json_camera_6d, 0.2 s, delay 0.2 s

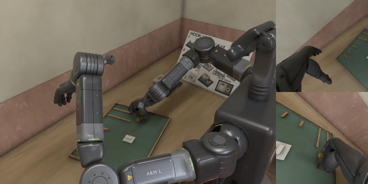R 0 132 1284, 1 83 55, -77 -35 53, 13, tips 17 27 106, 17 67 107, 6 43 74, -10 40 66, -21 39 60. L -203 49 876, 1 83 55, 78 34 -53, 96, tips 15 12 123, 21 -106 124, 4 -106 125, -13 -107 122, -28 -104 102. Base. Camera 845, -1 -84 -55
{"right": {"position": [0.000, 0.132, 1.284], "rotation": [-0.632, 0.432, -0.643, -0.775, -0.347, 0.529], "gripper": 0.013, "thumb": [0.017, 0.027, 0.106], "index": [0.017, 0.067, 0.107], "middle": [0.006, 0.043, 0.074], "ring": [-0.010, 0.040, 0.066], "little": [-0.021, 0.039, 0.060]}, "left": {"position": [-0.203, 0.049, 0.876], "rotation": [0.630, -0.435, 0.644, 0.777, 0.338, -0.532], "gripper": 0.096, "thumb": [0.015, 0.012, 0.123], "index": [0.021, -0.106, 0.124], "middle": [0.004, -0.106, 0.125], "ring": [-0.013, -0.107, 0.122], "little": [-0.028, -0.104, 0.102]}, "base": [0.000, 0.000, 0.000]}

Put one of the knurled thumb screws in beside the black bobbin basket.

{"right": {"position": [0.000, 0.142, 1.290], "rotation": [-0.632, 0.432, -0.643, -0.775, -0.347, 0.528], "gripper": 0.013, "thumb": [0.017, 0.026, 0.106], "index": [0.017, 0.067, 0.107], "middle": [0.006, 0.044, 0.075], "ring": [-0.010, 0.040, 0.066], "little": [-0.021, 0.040, 0.060]}, "left": {"position": [-0.203, 0.049, 0.876], "rotation": [0.630, -0.434, 0.644, 0.777, 0.338, -0.532], "gripper": 0.096, "thumb": [0.015, 0.012, 0.123], "index": [0.021, -0.106, 0.124], "middle": [0.004, -0.106, 0.125], "ring": [-0.013, -0.107, 0.122], "little": [-0.028, -0.104, 0.102]}, "base": [0.000, 0.000, 0.000]}
